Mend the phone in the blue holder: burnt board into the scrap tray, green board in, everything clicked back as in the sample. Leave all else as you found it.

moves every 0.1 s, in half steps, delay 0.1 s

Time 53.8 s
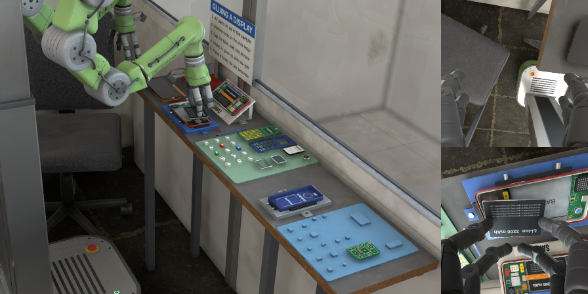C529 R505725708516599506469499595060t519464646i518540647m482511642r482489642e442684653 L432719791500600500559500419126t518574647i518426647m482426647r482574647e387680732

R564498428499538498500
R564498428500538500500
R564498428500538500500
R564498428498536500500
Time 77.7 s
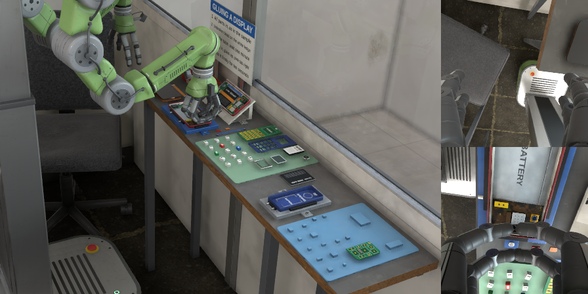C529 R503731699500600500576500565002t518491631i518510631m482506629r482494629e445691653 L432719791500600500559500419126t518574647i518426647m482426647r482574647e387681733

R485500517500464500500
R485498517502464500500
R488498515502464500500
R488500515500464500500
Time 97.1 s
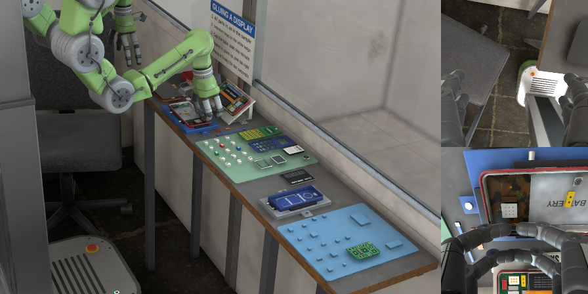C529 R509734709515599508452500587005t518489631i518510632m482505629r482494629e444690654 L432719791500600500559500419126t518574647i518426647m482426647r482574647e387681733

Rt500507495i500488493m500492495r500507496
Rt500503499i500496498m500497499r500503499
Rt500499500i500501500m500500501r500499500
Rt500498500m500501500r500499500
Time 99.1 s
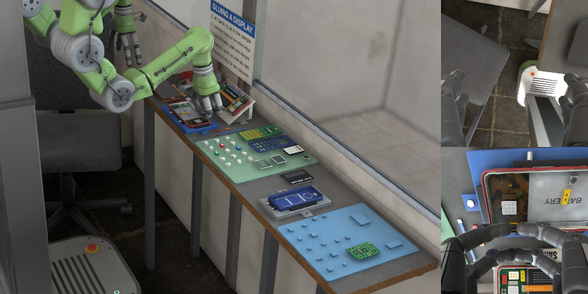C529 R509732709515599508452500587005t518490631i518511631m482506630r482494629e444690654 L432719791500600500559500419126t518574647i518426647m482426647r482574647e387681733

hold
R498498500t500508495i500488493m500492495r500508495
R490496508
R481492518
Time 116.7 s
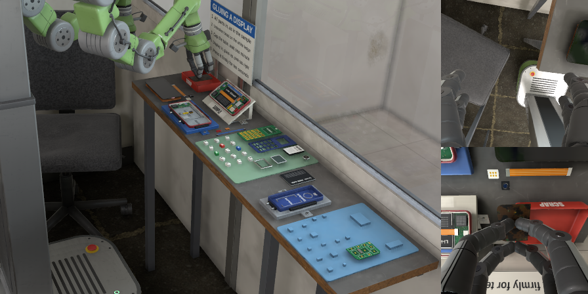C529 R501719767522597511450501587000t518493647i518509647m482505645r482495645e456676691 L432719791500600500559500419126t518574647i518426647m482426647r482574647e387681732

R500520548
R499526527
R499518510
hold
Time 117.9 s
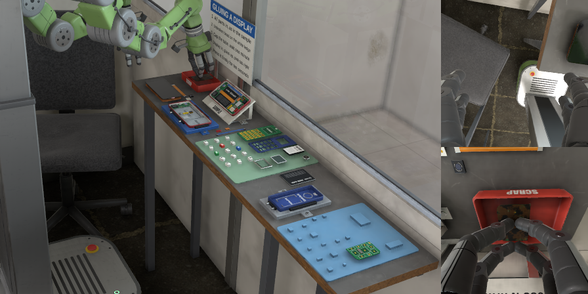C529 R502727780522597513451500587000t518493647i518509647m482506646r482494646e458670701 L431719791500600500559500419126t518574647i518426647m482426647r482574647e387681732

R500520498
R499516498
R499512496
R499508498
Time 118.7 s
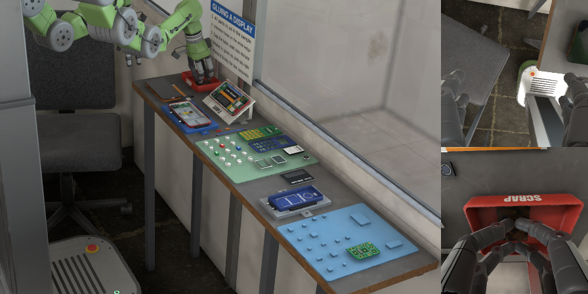C529 R502732780522597512451500587000t518492646i518508646m482506646r482494646e458670701 L432719791500600500559500419126t518574647i518426647m482426647r482574647e387681732

Ri500507501
Ri500504501
hold
R499486496
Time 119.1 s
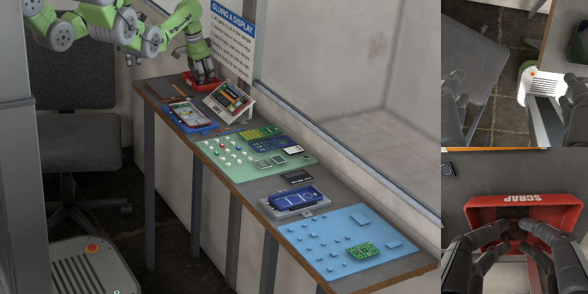C529 R502732780522597512451500587012t518486647i518514647m482513647r482487647e458670701 L432719791500600500559500419126t518574647i518426647m482426647r482574647e387681732

R500468494
R506452485
R515442467
R523444444500500502500
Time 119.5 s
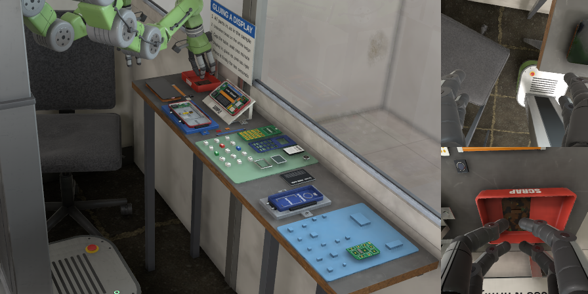C529 R503723777523597513451500587012t518486647i518514647m482514647r482486647e458671699 L431719791500600500559500419126t518574647i518426647m482426647r482574647e387681732

R530452423497500503500
R538466409497500503500
R541482403497500503500
R542494401497500503500
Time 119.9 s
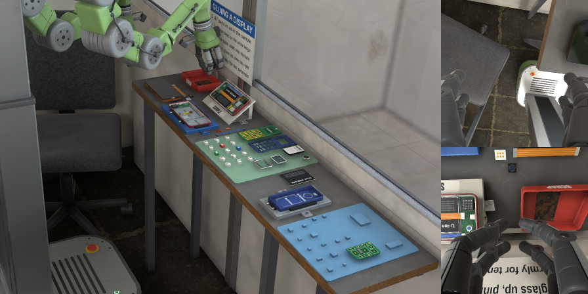C529 R510715762521597512451499587012t518486647i518514647m482514647r482486647e459674691 L432719791500600500559500419126t518574647i518426647m482426647r482574647e387681732

R540500399497500503500
R540500399495502503500
R542500399495502503500
R542500399497500503500
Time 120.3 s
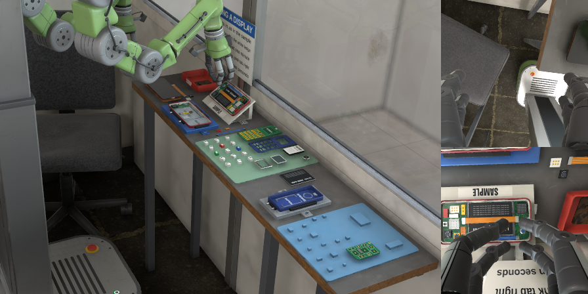C529 R518715741518598511452499588012t518486647i518514647m482514647r482486647e461679679 L432719791500600500559500419126t518574647i518426647m482426647r482574647e387681733

R542500399497500503500
R542500401497500503500
R542500401497500503500
R540500401
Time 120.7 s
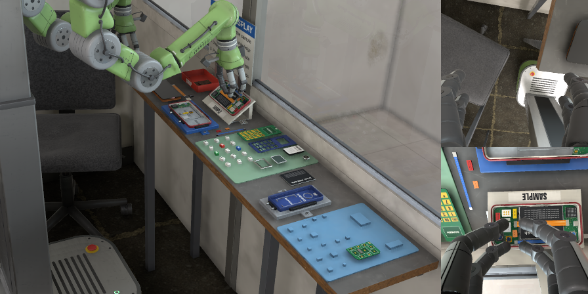C529 R528715719516598510451499587012t518486647i518514647m482514647r482486647e462681669 L432719791500600500559500419126t518574647i518426647m482426647r482574647e387681733

R540500401495502503500
R540500401
R541498403497500503500
R539500403
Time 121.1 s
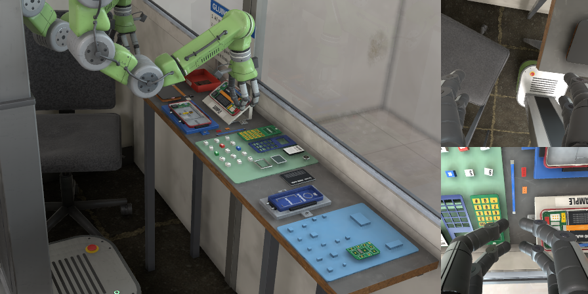C529 R538715695513599508452499587012t518486647i518514647m482514647r482486647e464680660 L432719791500600500559500419126t518574647i518426647m482426647r482574647e387681733

R539500403497500503500
R539498403
R541498403498500501500
R541500403495500503500
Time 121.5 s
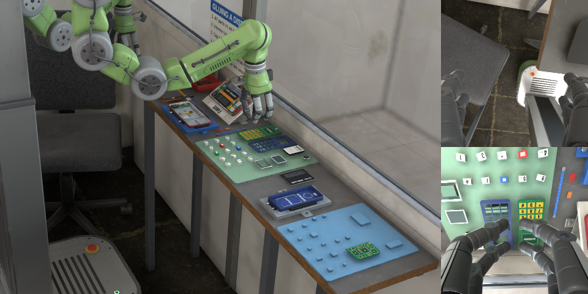C529 R547715674511599507451499587012t518486647i518514647m482514647r482486647e469679653 L432719790500600500559500419126t518574647i518426647m482426647r482574647e387681733

R539498403
R539498403498502501500
R539498403498502501500
R539498403497500503500
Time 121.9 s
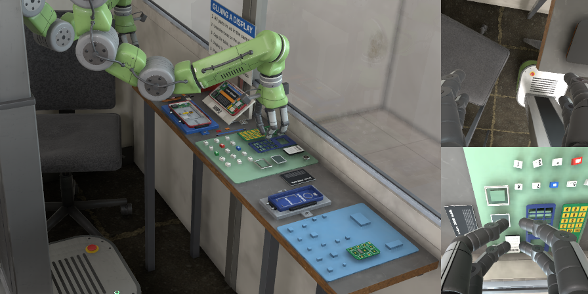C529 R555715655509599506452499588012t518486647i518514647m482514647r482486647e475676649 L432719790500600500559500419126t518574647i518426647m482426647r482574647e387681733

R539498403
R539498405498500501500
R539498405496500501500
R537502412496500501500
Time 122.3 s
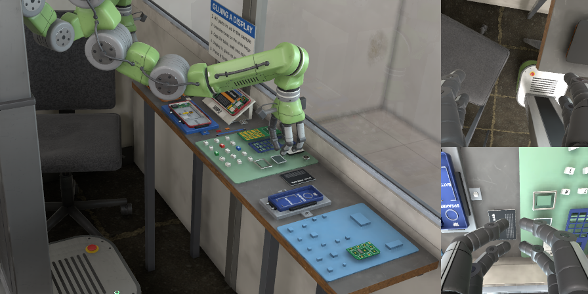C529 R564715634506600505452499587012t518486647i518514647m482514647r482486647e484671641 L432719790500600500559500419126t518574647i518426647m482426647r482574647e387681733

R530508423498500501500
R523518444
R513528464498502500500
R504524483
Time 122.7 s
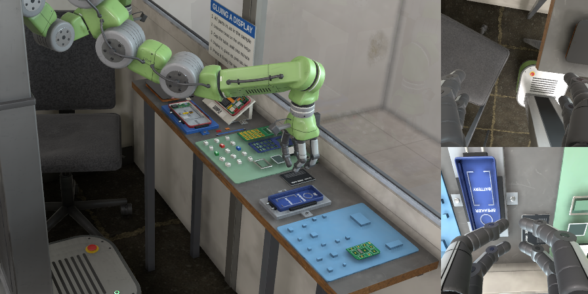C529 R570720618504600503452499588012t518486647i518514647m482514647r482486647e493666633 L432719790500600500559500419126t518574647i518426647m482426647r482574647e387681732

R501510496
hold
hold
hold
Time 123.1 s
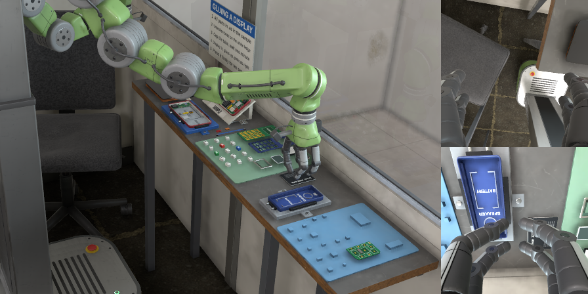C529 R571721618505600503452500588012t518486647i518514647m482514647r482486647e493666633 L432719790500600500559500419126t518574647i518426647m482426647r482574647e387681732

hold
hold
R495496503
hold
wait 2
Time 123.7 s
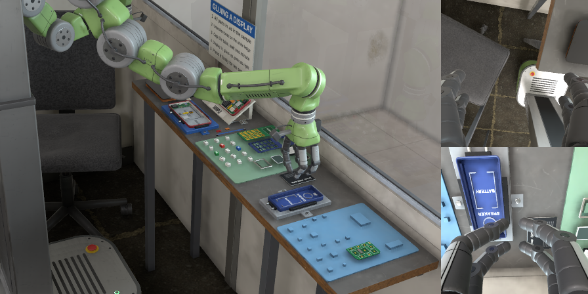C529 R571721618505600503452500588012t518486647i518514647m482514647r482486647e492666633 L432719790500600500559500419126t518574647i518426647m482426647r482574647e387681732

hold
B500495500
B500486500
B500475500
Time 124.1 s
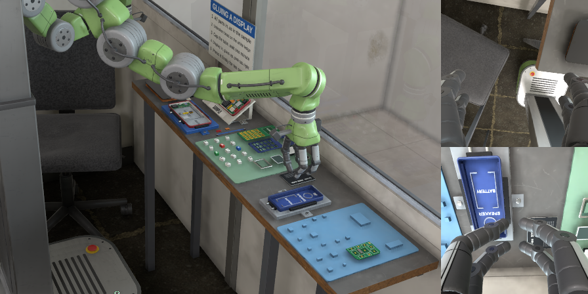C529 R571721618505600502452500588012t518486647i518514647m482514647r482486647e493666632 L432719790500600500559500419126t518574647i518426647m482426647r482574647e387681732

B500465500
B500457500
B499451500
B499447500
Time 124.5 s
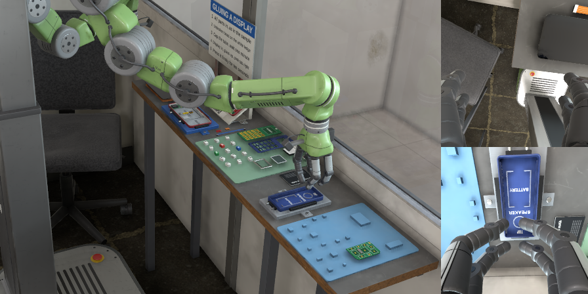C529 R579721603505600503452500588012t518486647i518514647m482514647r482486647e500666620 L440719775500600500559500419126t518574647i518426647m482426647r482574647e394681720

B500444500
B500443500
B500443500
B500446500
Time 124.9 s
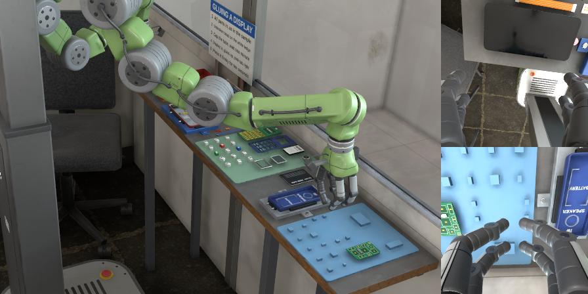C529 R592721579505600503452500588012t518486647i518514647m482514647r482486647e514666594 L453719751500600500559500419126t518574647i518426647m482426647r482574647e409681693

B500451500
B499457500
B499464500
B500473500
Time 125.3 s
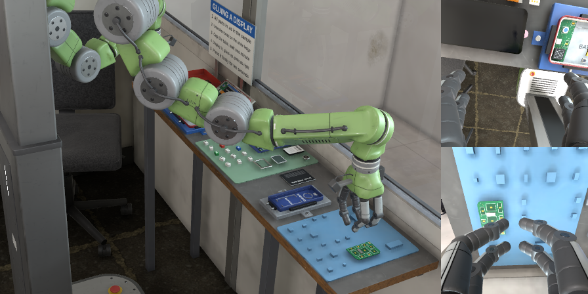C529 R601722563505600503452500588012t518486647i518514647m482514647r482486647e522666580 L462719735500600500559500419126t518574647i518426647m482426647r482574647e416681680

B500484500
B500494500
hold
hold
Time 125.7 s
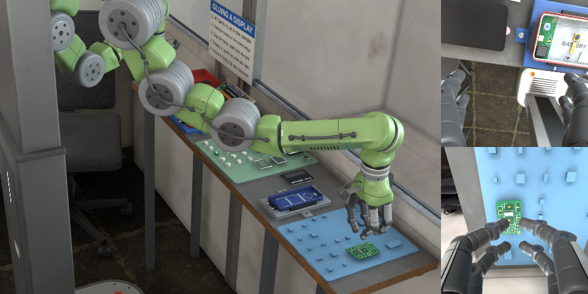C529 R604721558505600503452500588012t518486647i518514647m482514647r482486647e525667573 L465719730500600500559500419126t518574647i518426647m482426647r482574647e420681673

hold
hold
hold
hold
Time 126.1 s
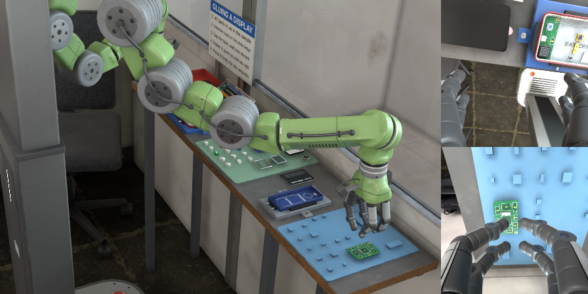C529 R603721559505600503452500588012t518486647i518514647m482514647r482486647e525666573 L465719731500600500559500419126t518574647i518426647m482426647r482574647e420681673

hold
hold
hold
R504520493
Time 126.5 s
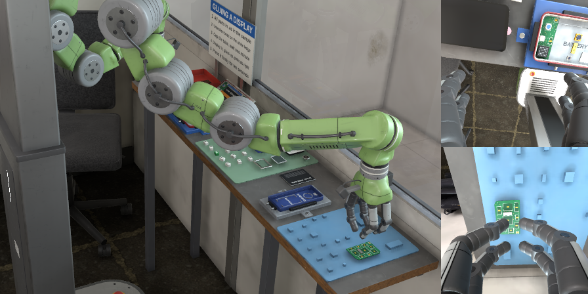C529 R604721558505600503452500588012t518486647i518514647m482514647r482486647e525666573 L465719731500600500559500419126t518574647i518426647m482426647r482574647e420681673

R512540486500498500500
R509540490
R501528496
R496516499
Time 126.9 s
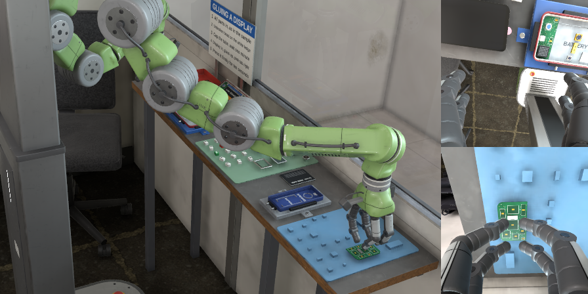C529 R606729557504600503451499587012t518486647i518514647m482514647r482486647e527666572 L465719730500600500559500419126t518574647i518426647m482426647r482574647e420681673

R496508501
R498504501
R498504501
hold
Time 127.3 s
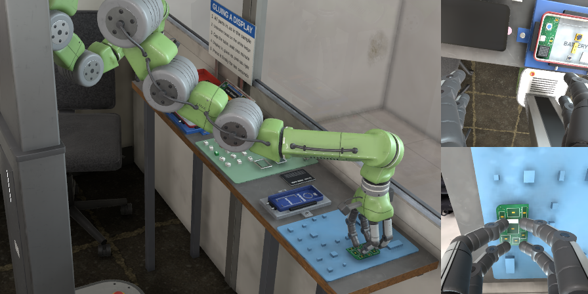C529 R605731556505600503451500587012t518486647i518514647m482514647r482486647e527667572 L465719731500600500559500419126t518574647i518426647m482426647r482574647e420681673

hold
Rt500503500i500497500m500497500r500503500
Rt500505500i500494500m500495500r500505500
Rt500505500m500495500r500506500
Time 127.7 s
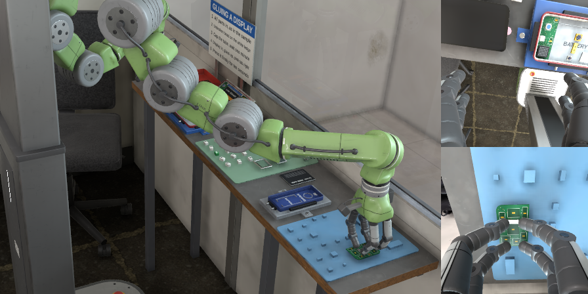C529 R605731556505600503451500587010t518487647i518513647m482513647r482488647e527667572 L465719730500600500559500419126t518574647i518426647m482426647r482574647e420681673

Rt500505500i500494500m500494500r500506500
Rt500505500i500500499m500494500r500506500
Rt500505500
Rt500507497i500488495m500489495r500511495
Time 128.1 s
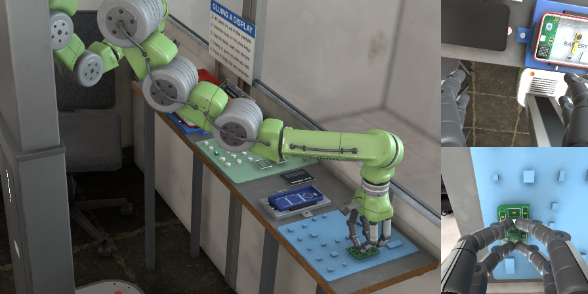C529 R605731556505600503451500587000t518493647i518509647m482507648r482493648e527667572 L465719731500600500559500419126t518574647i518426647m482426647r482574647e420681673

Rt500513493i500476489m500479488r500521488
Rt500518488i500468482m500472481r500528481
Rm500473482
Rr500527483
Rm500474483
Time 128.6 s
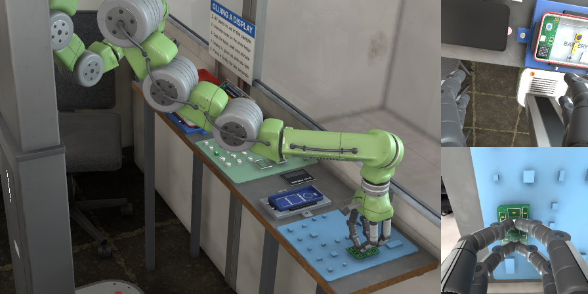C529 R605731557505600503451500587000t518492647i518508647m482505646r482495646e527667572 L465719731500600500559500419126t518574647i518426647m482426647r482574647e420681673

hold
hold
hold
R498496500
R498490500
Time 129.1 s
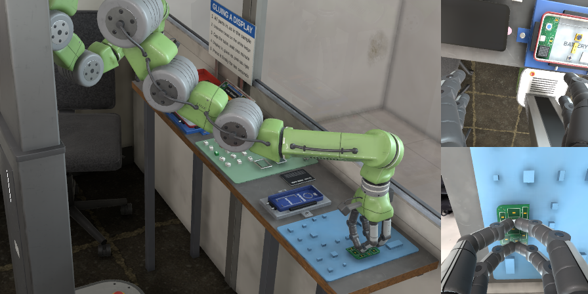C529 R605731557504600503451500587000t518492646i518508647m482505646r482495646e527667572 L465719731500600500559500419126t518574647i518426647m482426647r482574647e420681673

R498482500
R498476501
R498470501
R498466501
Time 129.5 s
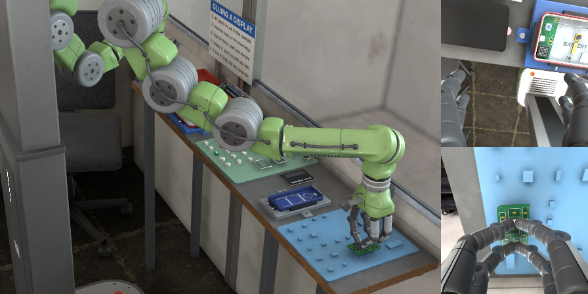C529 R605728557505600503451500587000t518493646i518509647m482505646r482495646e527667572 L465719730500600500559500419126t518574647i518426647m482426647r482574647e420681673

R498464500
R496470499
R498482501
R498492501
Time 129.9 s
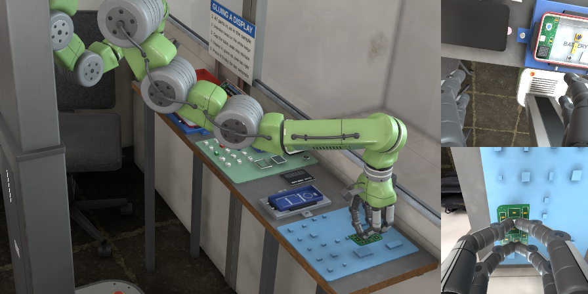C529 R605721556505600503452500587000t518493646i518509647m482505646r482495646e527665572 L465719730500600500559500419126t518574647i518426647m482426647r482574647e420681673

hold
hold
hold
B500506500
B500517500
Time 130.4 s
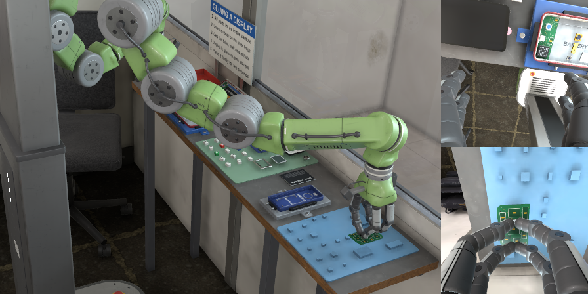C529 R605721557505600503451500587000t518493646i518509647m482505646r482495646e527665573 L465719731500600500559500419126t518574647i518426647m482426647r482574647e420681673

B500530500
B500540500
B500549500
B500556500
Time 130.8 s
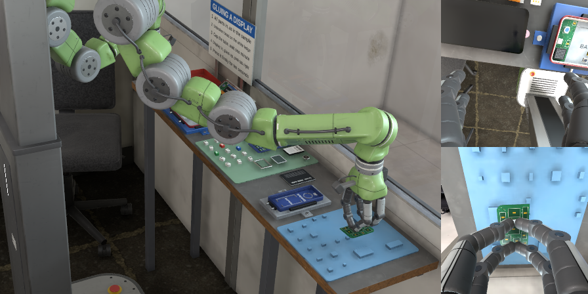C529 R599721568505600503452500587000t518493646i518509647m482505646r482495646e519665587 L458719742500600500559500419126t518574647i518426647m482426647r482574647e412681688

B500561500
B500563500
B500563500
B500560500
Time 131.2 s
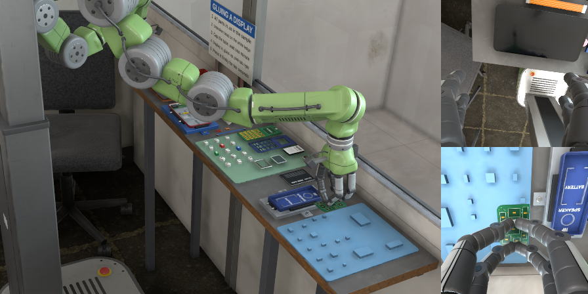C529 R587721589505600503451500587000t518493646i518509647m482505646r482495646e509665605 L446719763500600500559500419126t518574647i518426647m482426647r482574647e402681705

B500555500
B500547500
B500538500
B500528500
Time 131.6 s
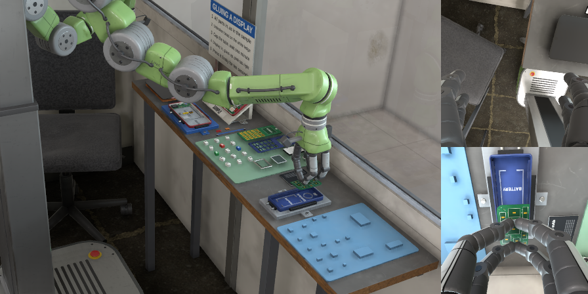C529 R575720611505600502452500587000t518493646i518509647m482505646r482495646e497665626 L434719785500600500559500419126t518574647i518426647m482426647r482574647e390681726

B500516500
hold
hold
R490494506 B500500500
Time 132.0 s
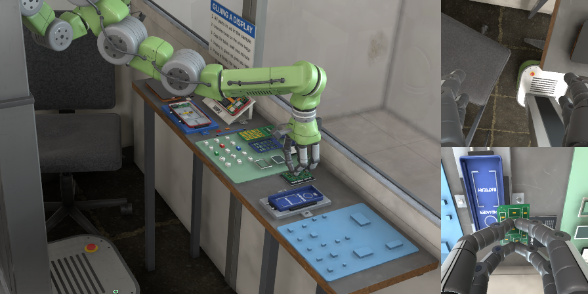C529 R571720618505600502451500587000t518493646i518509647m482505646r482495646e494665633 L430719792500600500559499419126t518574647i518426647m482426647r482574647e386681733

R477484527
R460484550
R448490565
R440498571
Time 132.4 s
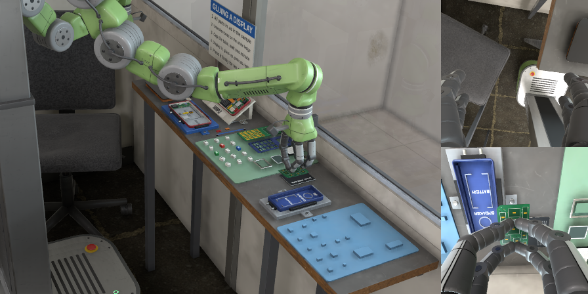C529 R567719622505600503452500587000t518493646i518509647m482505646r482495646e489668635 L431719791500600500559500419126t518574647i518426647m482426647r482574647e386681733

R438500575
R435500578
R434500580
R434500582
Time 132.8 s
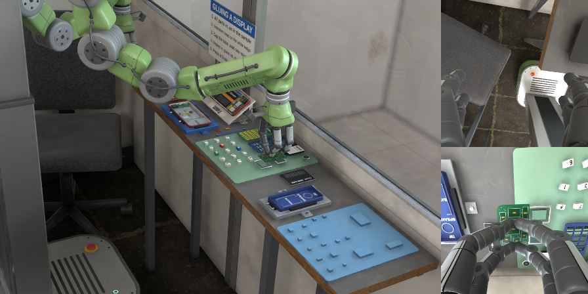C529 R552718641505600502452501587000t518493646i518509647m482505646r482495646e473677645 L431719791500600500559500419126t518574647i518426647m482426647r482574647e386681733

R434498582
R434498582
R432500582
R432500582
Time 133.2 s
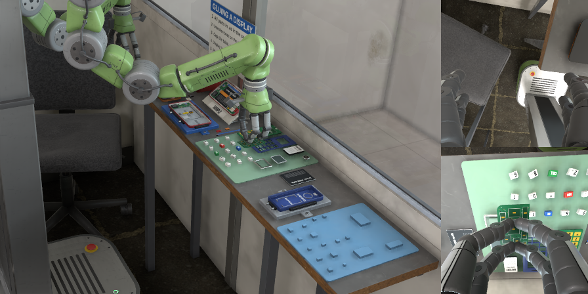C529 R540718656506600502452501587000t518493646i518509647m482505646r482495646e464680649 L431719791500600500559500419126t518574647i518426647m482426647r482574647e386681733

R434500582
R434500582
R434500580
R434500580
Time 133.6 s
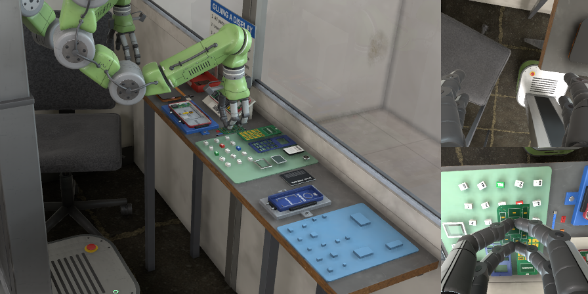C529 R524718676505600502452501587000t518493646i518509647m482505646r482495646e451683653 L431719791500600500559500419126t518574647i518426647m482426647r482574647e386681733

R434500582e471498507
R435504578e476498506
R438510575e480506505
R446524565e484514504
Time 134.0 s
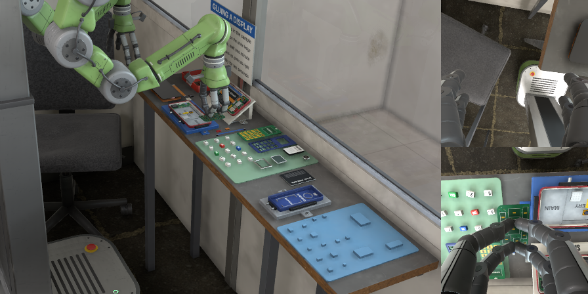C529 R510719694505600502452501587000t518493646i518509647m482505646r482495646e445683654 L431719791500600500559500419126t518574647i518426647m482426647r482574647e386681733

R459534549
R474540530
R488536514
R495522503
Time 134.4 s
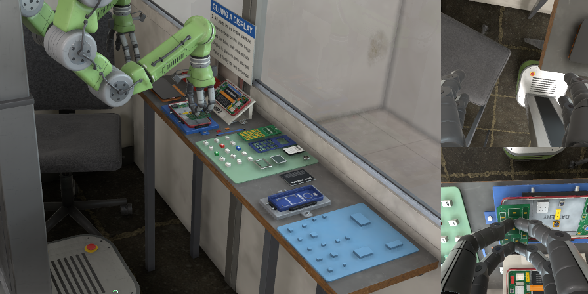C529 R503725703505600502452501588000t518493646i518509647m482505646r482495646e443686655 L431719791500600500559500419126t518574647i518426647m482426647r482574647e386681733

hold
hold
hold
hold
hold
